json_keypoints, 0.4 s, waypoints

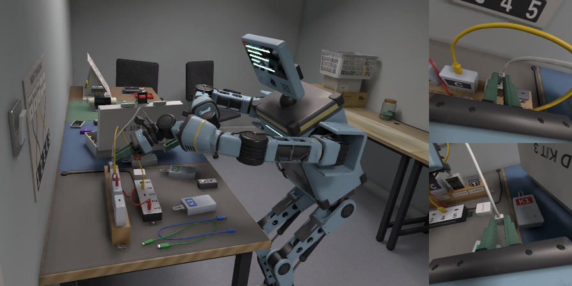R 614 -105 104, 87 1 -50, 1 -100 1, 15. L 830 50 139, 87 1 -50, 1 -100 1, 11. Base. Camera 917 1169 630, -35 -87 -35, -94 34 9
{"right": {"points": [509.8, -105.7, 163.7, 613.4, -87.6, 103.4, 613.9, -122.5, 103.9]}, "left": {"points": [725.5, 49.7, 199.3, 829.7, 34.7, 139.6, 829.3, 66.1, 139.3]}, "base": [0.0, 0.0, 0.000]}

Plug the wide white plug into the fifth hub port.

{"right": {"points": [509.8, -105.7, 163.7, 613.6, -95.1, 103.6, 613.8, -115.1, 103.8]}, "left": {"points": [725.7, 49.6, 189.0, 829.9, 40.1, 129.2, 829.6, 60.5, 129.0]}}
